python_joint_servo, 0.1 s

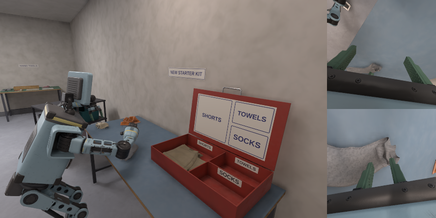R joints 101 25 -70 86 86 -69 53, 578 -13 878, 8 55 -83, -7 83 55, 36. L joints 146 82 -92 124 112 -90 -17, 398 338 1033, 15 -28 -95, 88 47 1, 110. Torso joints 368. Base. Camera -1 -1330 1561, 57 78 -26, 81 -59 1
right.servo_j([1.755, 0.434, -1.214, 1.510, 1.499, -1.212, 0.920])
right.gripper.move(0.036)
left.servo_j([2.552, 1.438, -1.614, 2.168, 1.953, -1.563, -0.294])
left.gripper.move(0.110)
torso.move(0.368)
base.move(0.000, 0.000, 0.000)

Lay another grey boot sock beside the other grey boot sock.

right.servo_j([1.828, 0.392, -1.258, 1.503, 1.462, -1.311, 0.998])
right.gripper.move(0.040)
